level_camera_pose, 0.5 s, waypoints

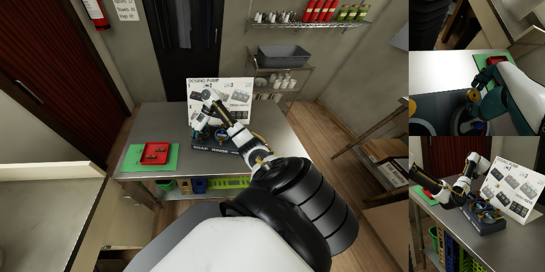R -20 576 478, -1 100 1, -73 -1 -69, 33, tips 15 23 125, 24 70 125, 7 71 125, -10 40 66, -22 39 60. Base. Head -40 50. Camera 682, 0 77 64, 100 0 0
R495644369499600501427499431033t500500500i500500500m500500500r500500500l500500500 B500500500 E500500

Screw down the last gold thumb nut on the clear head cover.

R496644369500600500428500431027t500505500i500495500m500496500r500501500
